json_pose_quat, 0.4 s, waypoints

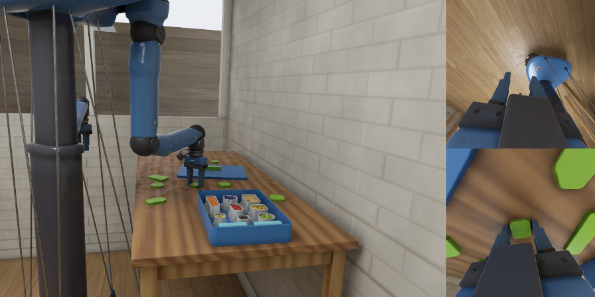R 381 -235 15, 0 -1 -100, -11 -99 1, 48. L 329 399 108, 0 0 -100, 0 -100 0, 42. Base. Camera -833 -949 434, 89 43 -18, 44 -90 4
{"right": {"position": [0.381, -0.235, 0.015], "rotation": [0.004, 0.998, -0.057, 0.001], "gripper": 0.048}, "left": {"position": [0.329, 0.399, 0.108], "rotation": [0.000, 1.000, -0.001, -0.002], "gripper": 0.042}, "base": [0.000, 0.000, 0.000]}

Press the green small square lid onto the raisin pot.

{"right": {"position": [0.381, -0.236, 0.021], "gripper": 0.031}}
